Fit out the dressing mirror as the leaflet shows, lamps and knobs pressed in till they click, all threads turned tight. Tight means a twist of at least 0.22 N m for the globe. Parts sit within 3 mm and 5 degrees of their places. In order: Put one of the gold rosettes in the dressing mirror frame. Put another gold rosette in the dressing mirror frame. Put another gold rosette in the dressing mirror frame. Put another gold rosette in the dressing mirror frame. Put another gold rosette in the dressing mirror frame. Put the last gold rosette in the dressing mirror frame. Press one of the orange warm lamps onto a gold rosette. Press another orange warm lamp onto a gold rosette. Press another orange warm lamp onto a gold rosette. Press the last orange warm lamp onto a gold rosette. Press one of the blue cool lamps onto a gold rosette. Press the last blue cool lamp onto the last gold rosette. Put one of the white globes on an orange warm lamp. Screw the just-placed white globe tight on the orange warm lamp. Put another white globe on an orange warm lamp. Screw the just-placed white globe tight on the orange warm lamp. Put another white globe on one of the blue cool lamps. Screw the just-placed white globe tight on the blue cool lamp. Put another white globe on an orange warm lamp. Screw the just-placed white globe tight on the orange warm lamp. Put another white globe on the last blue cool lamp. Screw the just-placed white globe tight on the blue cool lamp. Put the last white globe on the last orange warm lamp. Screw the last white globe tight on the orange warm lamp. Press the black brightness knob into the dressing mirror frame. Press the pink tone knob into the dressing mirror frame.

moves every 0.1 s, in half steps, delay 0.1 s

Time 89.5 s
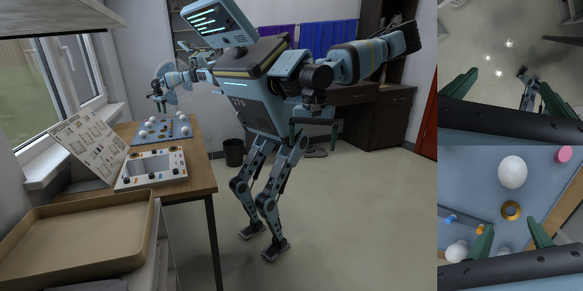C523 R387597674500600500428500569059e461531662 L568574419500600500415500552110e640502443

R496558499
R498550499
R500536500
R500524500
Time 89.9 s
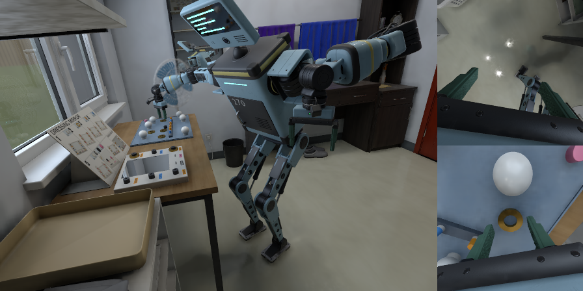C523 R386607674501600501428500569059e459532660 L568574419500600500415500552110e640502443

R500520500
R500514500498498499500
R500506500
hold
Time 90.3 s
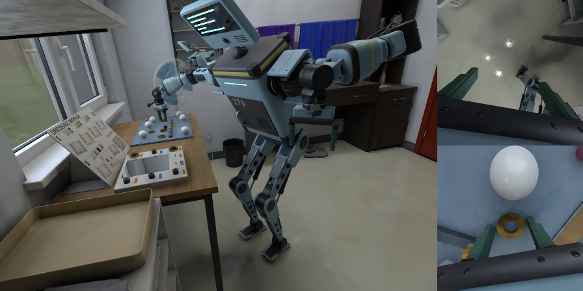C523 R386611674501600500427501569060e457532659 L568574419500600500415500552110e640502443

hold
hold
R500502500500500500479
hold
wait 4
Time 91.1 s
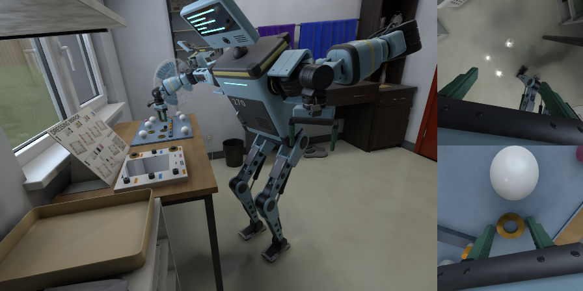C523 R386611674501600500427501569055e457532659 L568574419500600500415500552110e640502443

hold
hold
R500502500500500500491
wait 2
R499480497
R501456491500498500500
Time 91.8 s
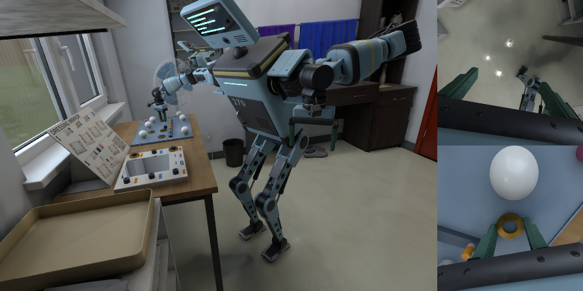C523 R386611674501600500427501569046e457532659 L568574419500600500415500552110e640502443

R504436469502494501500
R507428444502492501500e531496519
R510438419500488500500e527498514
R513458404498484499500e516500509
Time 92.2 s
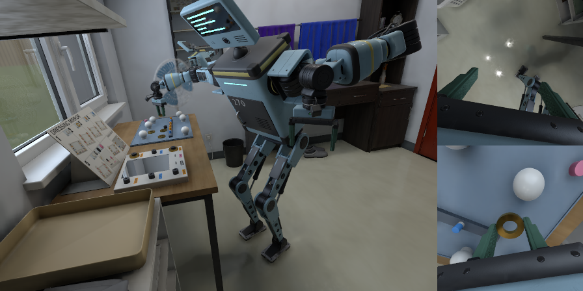C523 R387598665500600501424499565046e462531662 L568574419500600500415500552110e640502443

R512476394498482499500e505502503
R514486391498482499500
R514492391498482499500
R514498391500482500500
